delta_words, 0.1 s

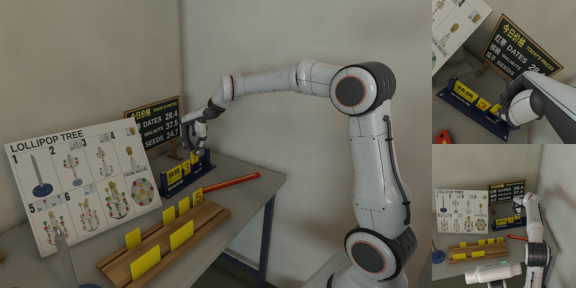R -80 455 952, -3 100 3, -83 -4 55, 1, tips 21 55 176, 33 78 178, 9 77 178, -14 61 79, -31 59 72. Base. Camera 562, 0 41 91, 100 -1 0

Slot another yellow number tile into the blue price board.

R down 5 close 1t500514495i499493497m499492496r499500500l501500500 B500500500
